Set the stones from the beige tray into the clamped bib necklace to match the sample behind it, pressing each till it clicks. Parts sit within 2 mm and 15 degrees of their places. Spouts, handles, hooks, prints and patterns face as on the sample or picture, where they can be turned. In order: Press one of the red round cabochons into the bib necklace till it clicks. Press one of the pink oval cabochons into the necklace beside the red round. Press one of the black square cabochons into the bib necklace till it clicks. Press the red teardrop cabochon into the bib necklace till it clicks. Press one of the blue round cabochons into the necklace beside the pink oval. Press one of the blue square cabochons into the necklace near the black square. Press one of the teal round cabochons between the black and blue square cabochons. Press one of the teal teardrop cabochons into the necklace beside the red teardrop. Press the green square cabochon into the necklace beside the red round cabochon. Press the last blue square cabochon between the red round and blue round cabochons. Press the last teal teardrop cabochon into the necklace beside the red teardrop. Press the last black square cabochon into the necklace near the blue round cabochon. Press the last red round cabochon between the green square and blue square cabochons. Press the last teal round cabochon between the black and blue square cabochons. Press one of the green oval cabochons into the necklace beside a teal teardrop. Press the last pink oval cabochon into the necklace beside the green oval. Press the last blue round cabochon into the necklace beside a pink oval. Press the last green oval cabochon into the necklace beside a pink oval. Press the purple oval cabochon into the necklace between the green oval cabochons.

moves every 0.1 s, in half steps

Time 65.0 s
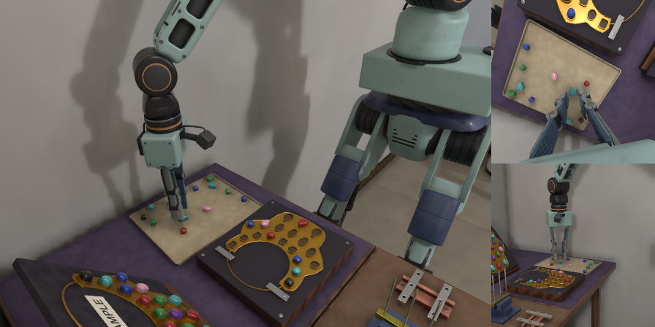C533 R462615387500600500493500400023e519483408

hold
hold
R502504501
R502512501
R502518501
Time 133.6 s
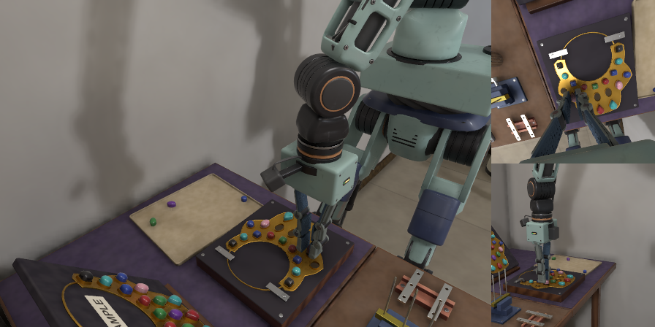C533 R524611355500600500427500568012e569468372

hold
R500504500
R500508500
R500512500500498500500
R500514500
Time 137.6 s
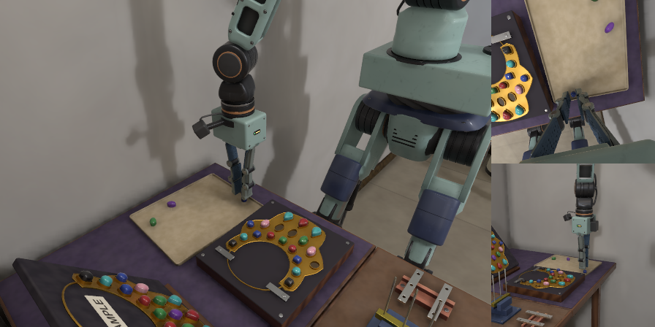C533 R494615401500600500427500568016e536469394

hold
hold
R500506500
R503512499
R503518499
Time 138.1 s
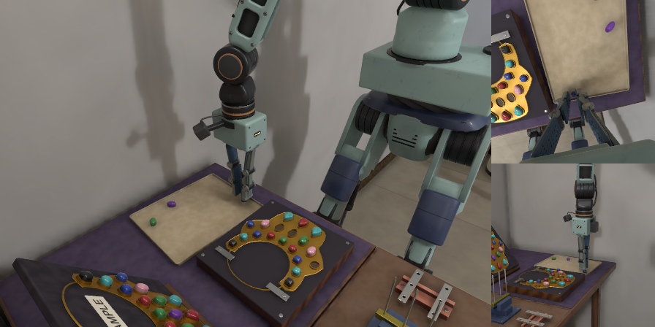C533 R494616401500600500427500568016e536470394

R500518500
R499514502
hold
hold
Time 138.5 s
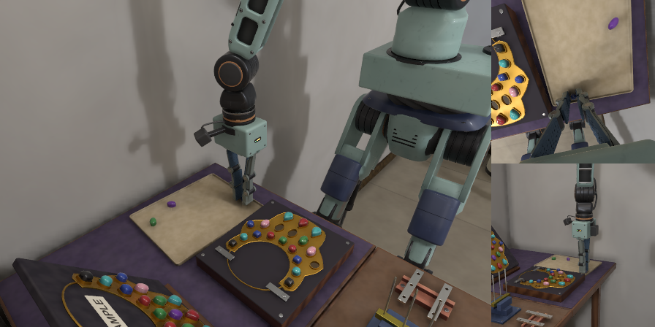C533 R494619401500600500427500568016e534471395

hold
R500500500500500500491
hold
hold
hold
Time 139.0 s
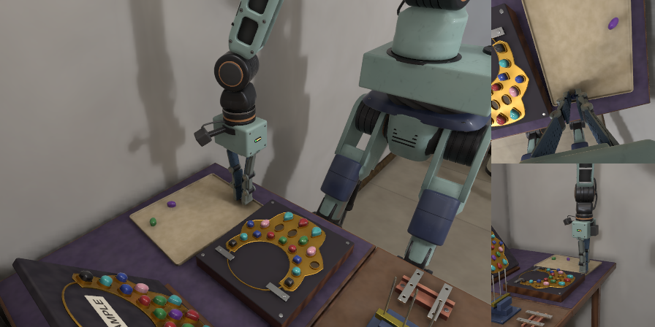C533 R494619401500600500427500568013e534471395

hold
hold
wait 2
R501492498
R503482495500498500500
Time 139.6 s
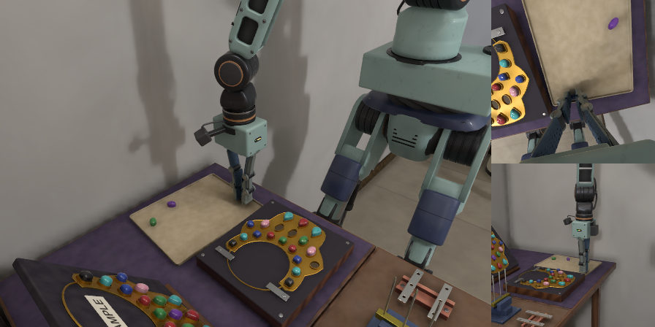C533 R494619401500600500427500568012e535471395

R510470480500490500500
R521462464500482500500
R536460440500472500500
R549462419500462500500
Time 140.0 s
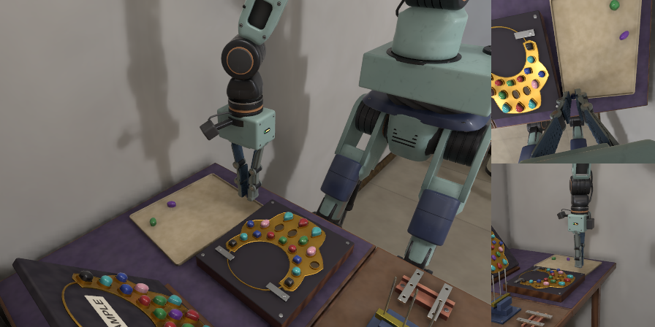C533 R499611393500600499418500558012e542465392

R556472410503456499500
R557482403501454498500
R557494403500456500500e552498464
R557498403498456499500e551502463
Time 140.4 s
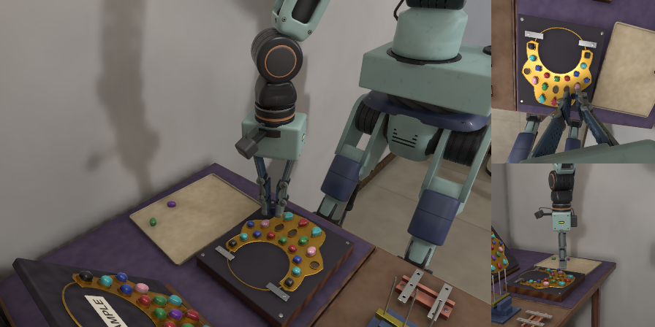C533 R511607373500600501404500528012e555462384

R559500404498454499500
R555502407498456499500
R546508420500462500500
R538514436500470500500
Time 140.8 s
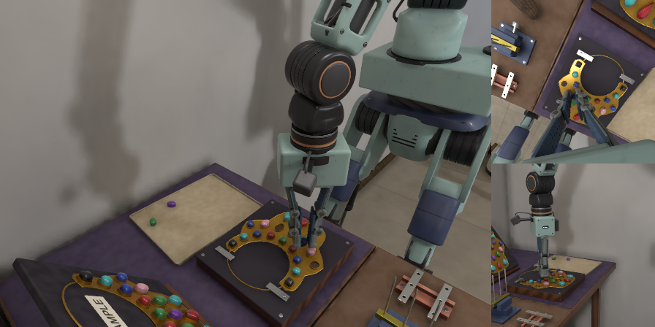C533 R523607354500600501400500496012e564464377

R524518463498482499500
R511518483498492499500
R501512494
R499508497
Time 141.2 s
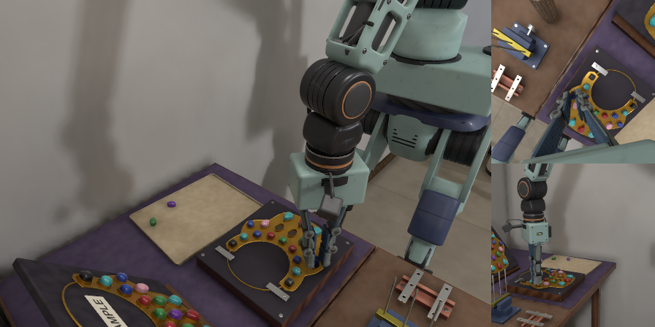C533 R526611348500600500401500488012e565467374

hold
hold
hold
R499502502
R499506502
